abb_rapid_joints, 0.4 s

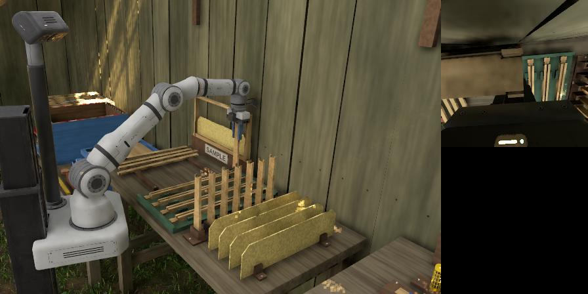R joints -20 47 49 0 84 4, 707 242 210, 0 0 -100, 28 -96 0, 26. Torso joints 400. Base. Camera 65 -1247 748, 33 88 -34, 94 -34 3
MoveAbsJ [-20.5,47.2,48.9,0.0,84.0,4.2], vmax, fine, tool0;
g_MoveTo 26.3;
Set_torso [400.5];
Set_base [0.0,0.0,0.0];

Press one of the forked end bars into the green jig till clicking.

MoveAbsJ [-20.5,46.8,51.9,0.0,81.3,4.2], vmax, fine, tool0;
g_MoveTo 0.2;
